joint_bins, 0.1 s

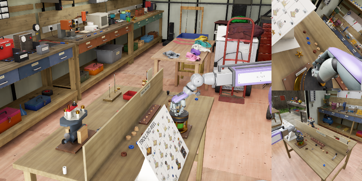R joints -20 84 72 4 -48 -6, 658 255 146, -1 0 -100, 90 43 -1, 9, tips 16 36 121, 24 60 122, 6 60 122, -8 30 72, -17 31 63. Torso joints 701. Base. Camera 333 1837 907, 33 -87 -36, -94 -35 0

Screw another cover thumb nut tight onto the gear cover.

120 128 132 96 113 187 0 128 128 128 128 128 128 128 128 128 128 128 127 128 128 127 128 128 128 128
